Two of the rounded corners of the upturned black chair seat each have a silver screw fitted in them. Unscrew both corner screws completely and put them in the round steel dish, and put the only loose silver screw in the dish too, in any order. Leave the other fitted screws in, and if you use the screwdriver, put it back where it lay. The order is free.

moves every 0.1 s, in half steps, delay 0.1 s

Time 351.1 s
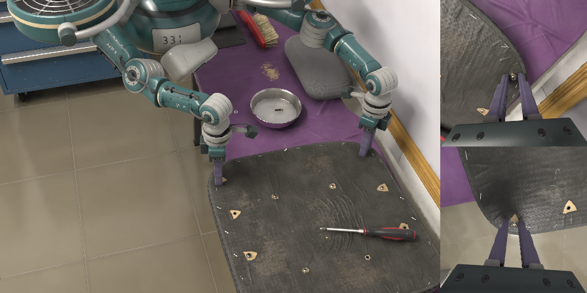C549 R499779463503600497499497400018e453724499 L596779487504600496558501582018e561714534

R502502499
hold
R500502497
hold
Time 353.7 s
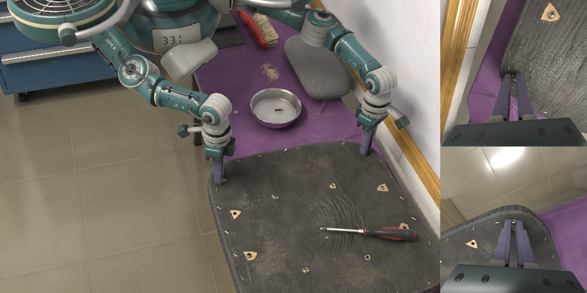C549 R499778463504600497516502599009e451721496 L596778487504600496437499422009e562715535

R498504501494380505500 L500504500494378505500
R498504501495380504500 L500504500494378505500
R497506500497378505500 L500504500495376504500
R497506500497380505500 L500504500494378505500
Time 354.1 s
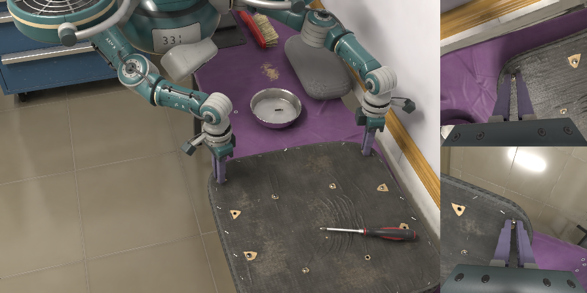C549 R499778463504600496442505581009e451720496 L596778487504600496512495401009e562715535

R499506498494380505500 L500504500494378505500
R499506498494380505500 L500504500494378505500
R499506498495380504500 L500504500497378505500
R499506498495380504515e498492494 L500504500495378507514
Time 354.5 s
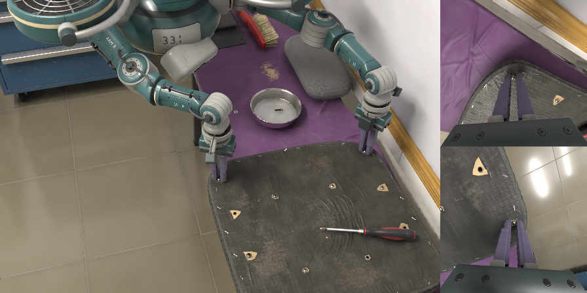C549 R499778463504600496401504516009e451720496 L596778487505600496580494441009e561715535

R499506498495380504509 L500504500494378505509
R500506500495394504500 L500504500495392504500
R500506500498470501500 L500504500498468501500
R499506498502554499500 L500502500503552498500
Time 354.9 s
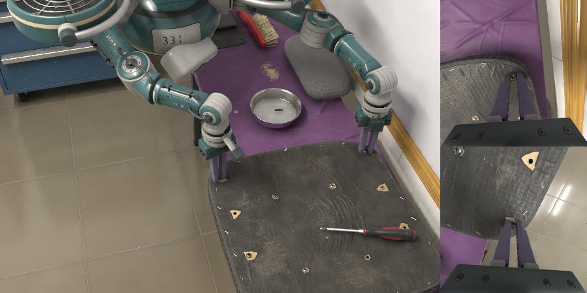C549 R499778463504600497417502444013e450718495 L596778487504600496599496514017e561715535

R500502500505610496500 L500502500505610496500
R500502503505624496500 L500502503506626495500
R499502506505628496500 L498502504506628495500
R501502504503628495500 L501502504505628493500
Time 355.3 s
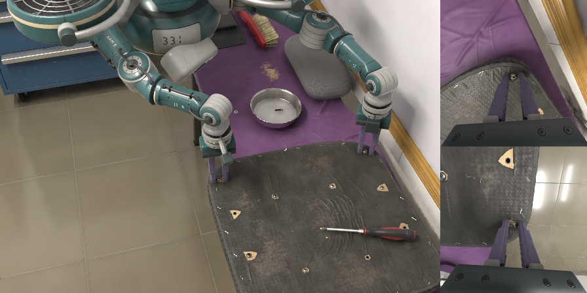C549 R499779462503600496400503491018e451719496 L596778486504600496593495465018e560715534

R501504504505628493500 L502502503505628493500
R501504504506626495500 L502502503505626493500
R502504506506626495500 L502502503505626493500
R504504505505626493500 L502502503505626493500
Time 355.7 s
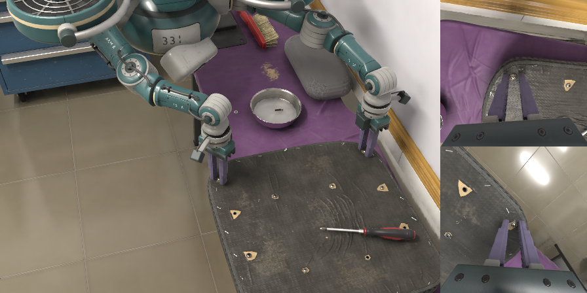C549 R499779462503600496427505568018e451720496 L595778487504600496536495407018e561715535

R504504505503626495500 L502502503506626495500
R502504503505626493500e500500497 L501502502506626495500
R507504505505626493500 L504502502505626493500
R507504502505626493500 L504502502503626495500
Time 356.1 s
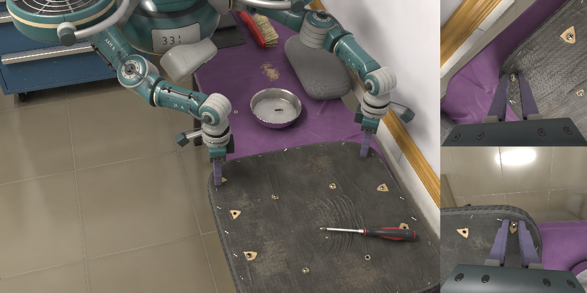C549 R498779462503600496501504600018e451721496 L595779487504600496455498411018e561715535

R507502502505628493500 L504500502503628495500
R506502501505628493500 L501500502506628495500
R500502500503628495500 L501502502505628493500
R499502498503628495500 L500502500506628495500
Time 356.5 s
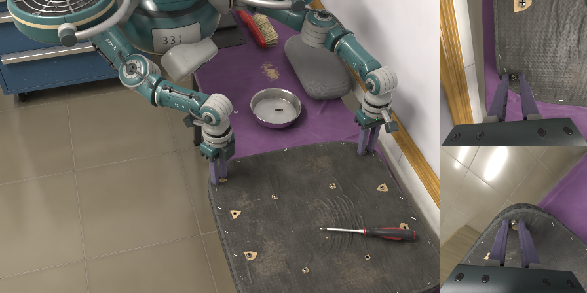C549 R499779463504600497574499567018e451721497 L596778487504600496404503473018e561715535

R498502501503628495500 L500502503506626495500
R500502503506628495500 L498502504506626495500
R501504504506628495500 L498502504505628493500
R501504504506624495500 L501502504505626493500
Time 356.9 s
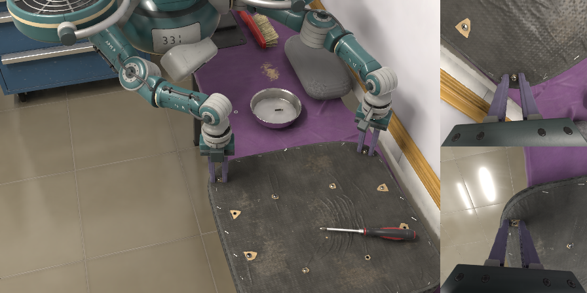C549 R499778462504600496599496489018e452722497 L595778487504600496416505553018e561715535

R501504504503626495500 L502502503506626495500
R502504506503626495500 L504502505506626495500
R504504505505626493500e502504499 L502502503506626495500
R505504503505626493482 L504502505505628493482
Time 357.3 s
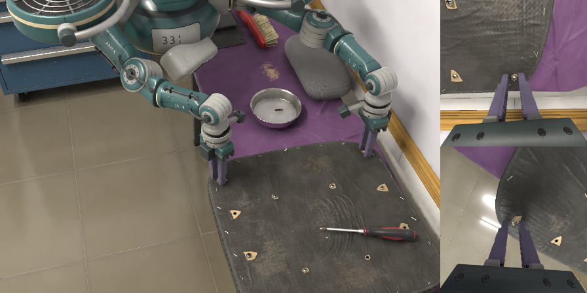C549 R498779462503600496559495419018e452724498 L595778487503600496482505598018e561715534

R505504503505628493500 L502502503505628493500
R507504505503620495500 L502502503505620493500
R505504503502582496500 L503502500503580498500
R506502501 L503500498502538499500
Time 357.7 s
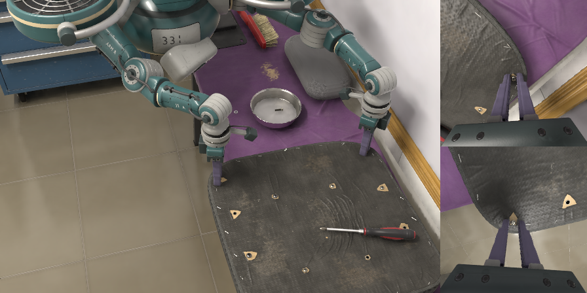C549 R498779463503600496481497402018e453723499 L595779487504600496560501580011e561715535

hold
hold
hold
hold
hold
